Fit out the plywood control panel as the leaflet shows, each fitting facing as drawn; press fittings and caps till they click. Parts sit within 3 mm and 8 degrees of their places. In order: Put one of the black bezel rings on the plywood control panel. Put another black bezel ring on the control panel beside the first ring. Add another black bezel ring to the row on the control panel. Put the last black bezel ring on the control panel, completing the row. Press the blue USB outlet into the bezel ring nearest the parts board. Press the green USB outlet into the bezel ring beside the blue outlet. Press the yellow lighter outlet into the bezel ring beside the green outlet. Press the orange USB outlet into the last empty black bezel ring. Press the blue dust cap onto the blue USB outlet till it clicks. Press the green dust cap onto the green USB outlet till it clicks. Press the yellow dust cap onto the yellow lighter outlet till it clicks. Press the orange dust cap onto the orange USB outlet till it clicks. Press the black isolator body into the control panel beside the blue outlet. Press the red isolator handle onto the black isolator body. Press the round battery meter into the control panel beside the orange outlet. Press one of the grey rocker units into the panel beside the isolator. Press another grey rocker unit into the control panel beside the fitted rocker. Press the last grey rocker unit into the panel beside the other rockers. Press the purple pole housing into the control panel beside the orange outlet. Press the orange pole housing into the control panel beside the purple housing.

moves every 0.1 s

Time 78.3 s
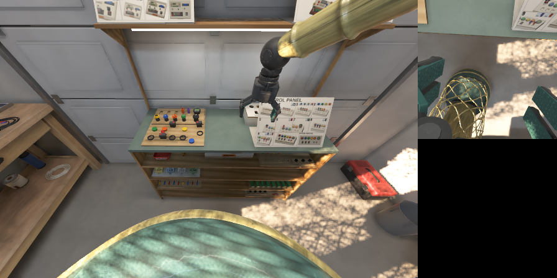C547 R549590367500600500597500476112e597469277 E514546

hold
R494502498500501500500
R485506494500502500500
R472510489500504500500
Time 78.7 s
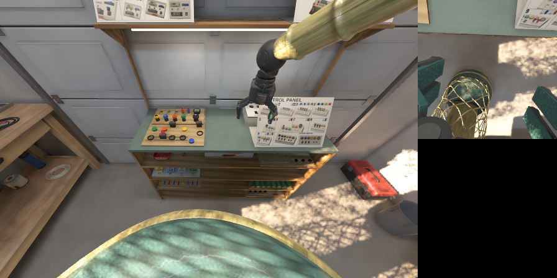C547 R544592365500600500596500474112e595468278 E514546

R461514485500506500500
R455517484500507500500e465494509
R453518482500507500500e464495510
R453518482500507501500
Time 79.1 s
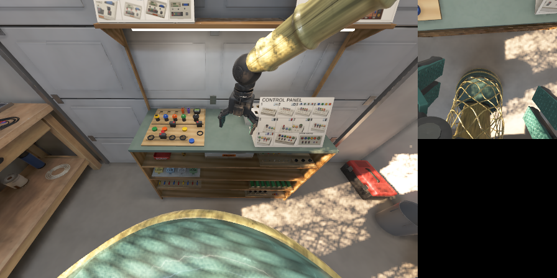C547 R525600358501600500593499464112e580465282 E514546

R453517481500507501500
R454517482500507500500
R457516483500507500500
R465513487500505501500
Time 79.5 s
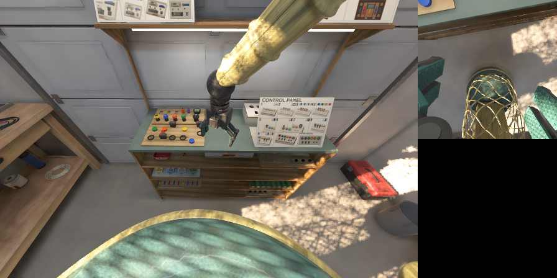C547 R506607351501600500589499454112e560463285 E514546

R476509491500503501500e483502505
R487505495500502501500e494502504
R495502498e499501502
Re501501501
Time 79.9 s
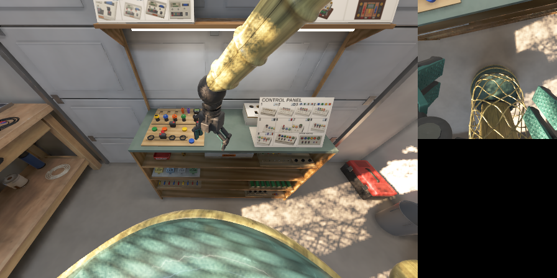C547 R501609349500600500588500452112e554464286 E514546

hold
hold
B500500504
B500500514
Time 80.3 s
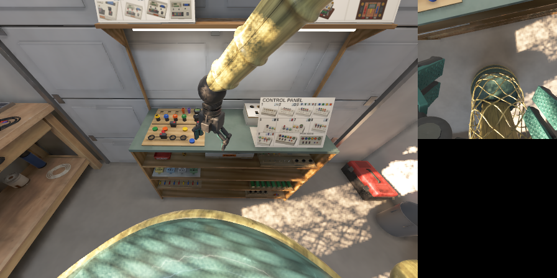C547 R501609349500600500588500452112e555464286 E514546

B500500527
B500500540
B500500552
R498500500 B500500561
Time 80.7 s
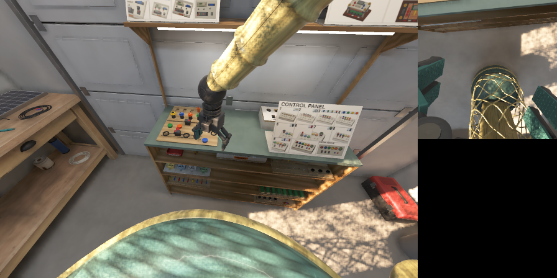C547 R501609349500600500588500452112e555464286 E514546

B500500569
B500500574
B500500575
B500500575
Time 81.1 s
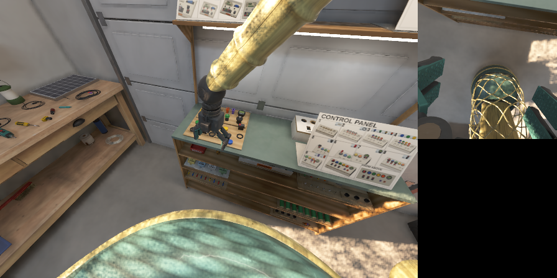C547 R500609349500600500588500452112e555464286 E514546

B500500571
B500500565
B500500557
B500500546
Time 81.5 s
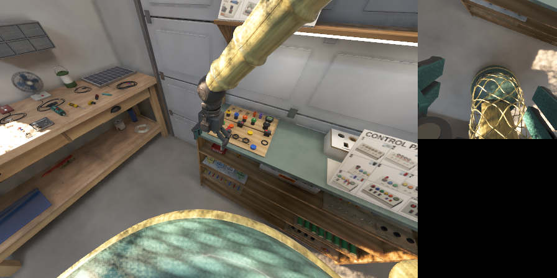C547 R500609349500600500588500452112e556464285 E514546

B500500534
R501500500 B500500521
R502500500 B502500507
B510500493
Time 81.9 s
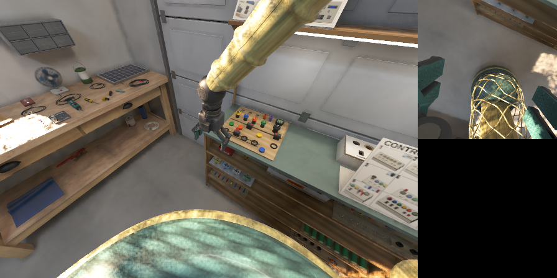C547 R501609349500600500588500452112e555464286 E514546

B522500480
B535499469
R502501503 B546498460
B554498454
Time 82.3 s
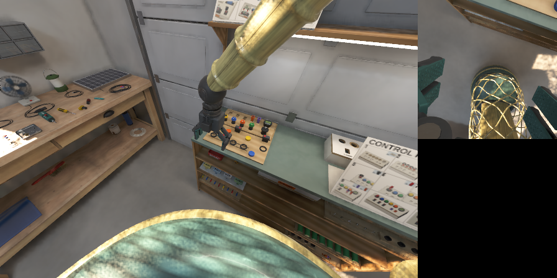C547 R501609349500600500588500452112e553464284 E514546

R502500500 B559497452
B559497451
B556498455
B550498460
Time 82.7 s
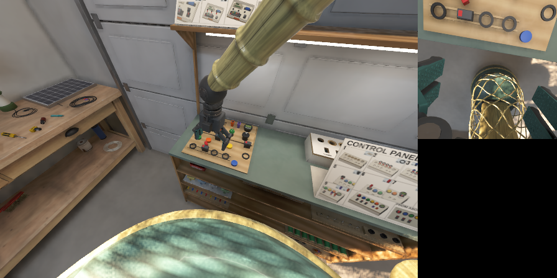C547 R501609349500600500588500452112e553464284 E514546

B539499467
R499499498500500500500 B526499479
B512500490
R497498498
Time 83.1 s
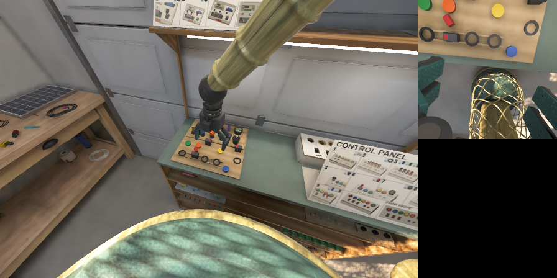C547 R501609349500600500588500452112e555464286 E514546

hold
hold
R501501501
hold
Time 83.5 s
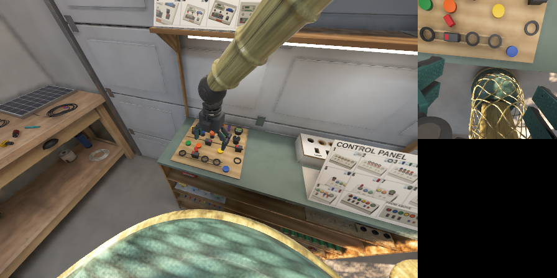C547 R501609349500600500588500452112e555464286 E514546

hold
hold
hold
hold
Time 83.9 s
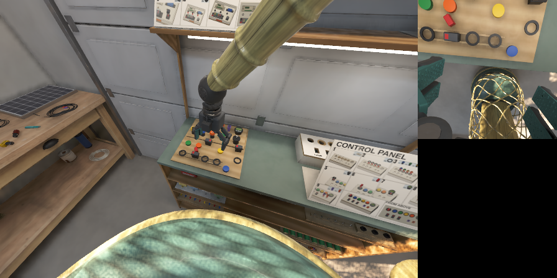C547 R501609349500600500588500452112e555464286 E514546

E493499
E471497
E441494
E418492
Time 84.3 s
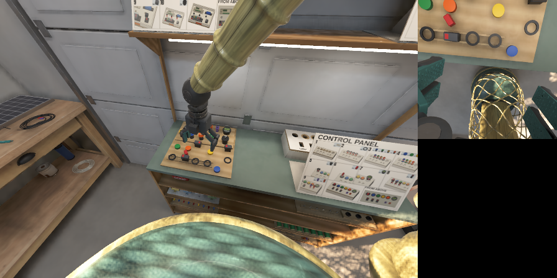C546 R483609348500600500594500465112e546464294 E506546

E415491
E435493
hold
hold
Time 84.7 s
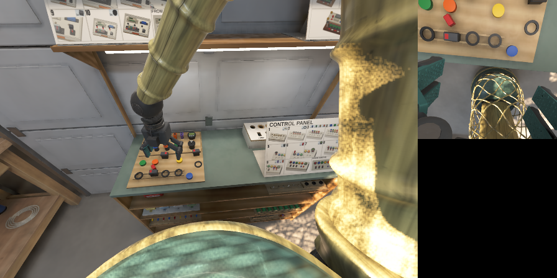C545 R453610340500600500600500491112e527465304 E491544

hold
hold
hold
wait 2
Re506503507
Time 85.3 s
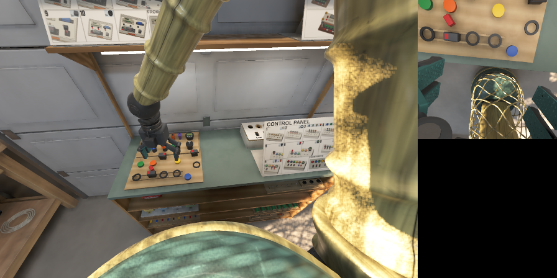C545 R451610340500600500600500492112e527465304 E490544

Re516508519
Re523512527
R501500500e524514529
Re525516530
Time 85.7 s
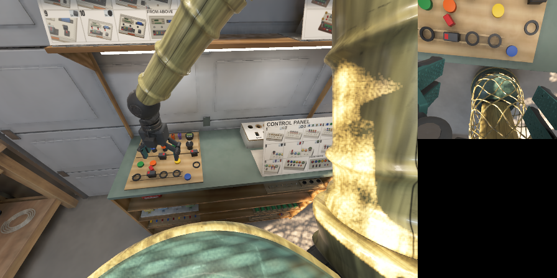C545 R451610340500600500600500492112e535469314 E490544

Re525519530
Re524522531
R500500500e524524532
Re523526532
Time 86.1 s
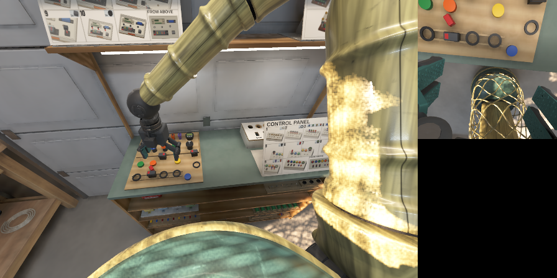C545 R451610340500600500600500492112e546478327 E490544

Re522529531
Re522531531
R500500500e519530527
Re511518516
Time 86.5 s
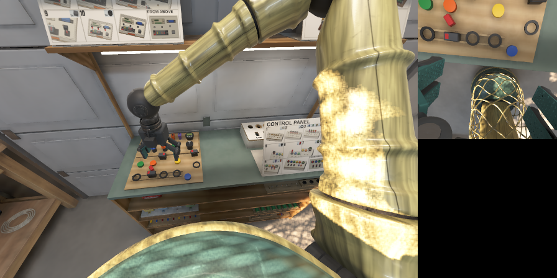C545 R452610340500600500600500492112e555491340 E490544

hold
hold
hold
hold
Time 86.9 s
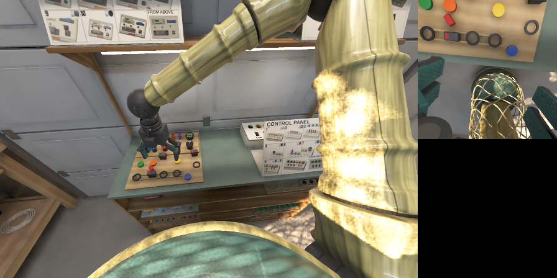C545 R452610340500600500600500492112e556492341 E490544

R501509504500493500460
R501519506500487500460
R501526508500484500460e498521516
R501527510500482500465e499524518
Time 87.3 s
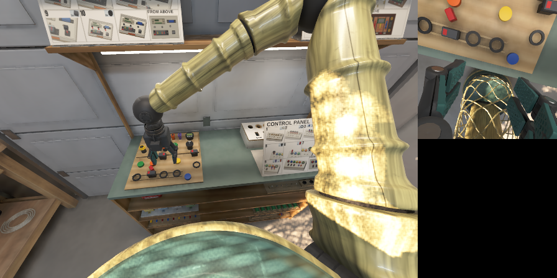C545 R452618342500600500599500511065e555498346 E490544

R502527510500481500500e499523517
R502527509500481500500e499522516
R501528508500482500500e498522515
R501528509500482501500e497522513
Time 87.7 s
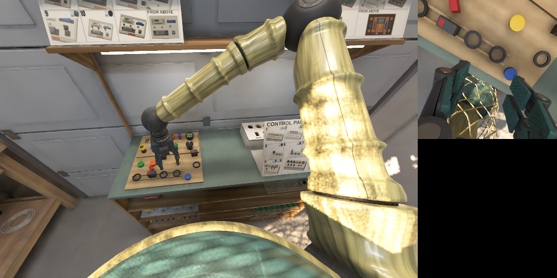C545 R453630347500600499592500539059e554508353 E490544

R502528509501481501500e499522513
R502527509501481500500e499523513
R501528509500481500500
R501528509500482500500
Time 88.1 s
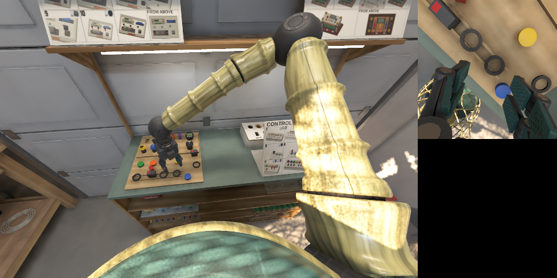C545 R453641350500600500580500561059e554518359 E490544

R501528508501482500500
R501527507501482501500e499522510
R501523506500484501500e501522509
R502519505500487500500e500517507
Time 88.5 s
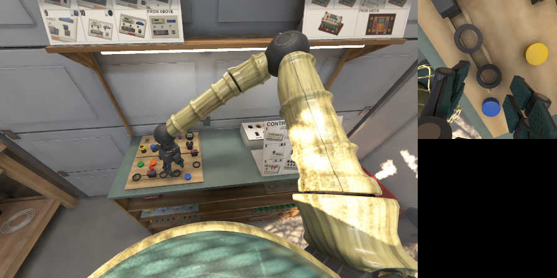C545 R454653354500600500559500581059e553527363 E490544

R501511502e497507503
R500503500500498500500e499501501
hold
hold
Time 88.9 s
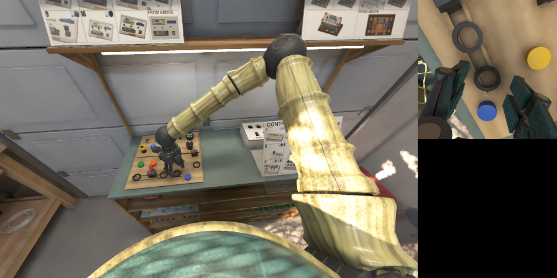C545 R454656354500600500556500583059e553530364 E490544

R500508499501492500500
R500515499501485500500e498512504
R500516499500487500500
R500512500500493500500
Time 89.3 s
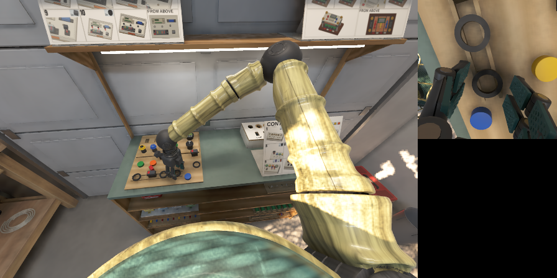C545 R455661354500600500542500591059e552533365 E490544

R500506500
hold
R500500499
R500500500500500500472
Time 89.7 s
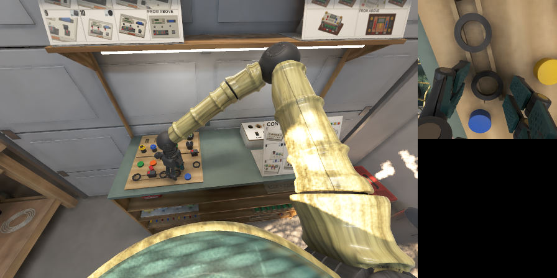C545 R454662354500600500540500591059e551534365 E490544

R500500500
hold
hold
hold
hold
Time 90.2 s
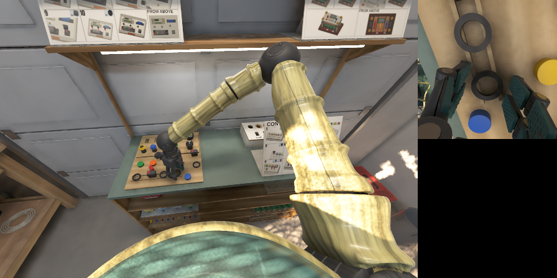C545 R454662354500600500540500591049e551534365 E490544

hold
hold
R500499500
R500495500
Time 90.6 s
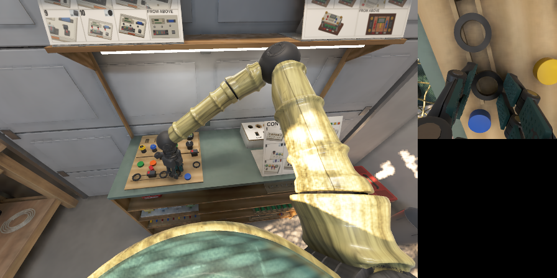C545 R454661354500600500540500591040e551534365 E490544

R501490500
R508487505
R517486511500499500500e525495498
R529486520500497500500e538497497
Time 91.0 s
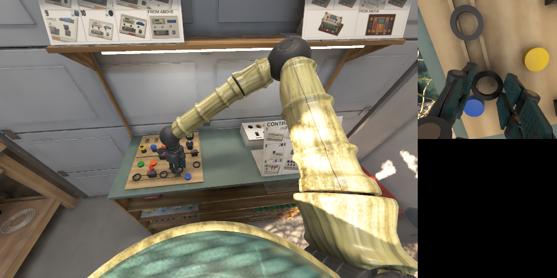C545 R460656357500600500539500592040e557531364 E490544

R539487527500495500500e546496494
R544488530500494500500e550497492
R545489530500494500500e550498490
R545491531500495500500e548500489
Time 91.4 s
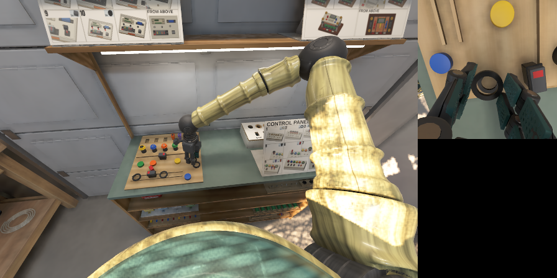C545 R476652368499600500532500595040e578530361 E490544

R546491531500495499500e546502488
R546491531500495499500e544502487
R546492531500494500500e541504486
R546493531500494500500e540504485
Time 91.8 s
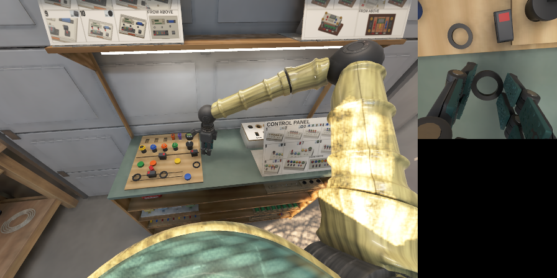C545 R499648383499600500523501597040e598531355 E490544

R546493531501495499500e539505484
R546493531501495499500e536506484
R546494531500494499500e532507485
R546494531500494500500e530507485
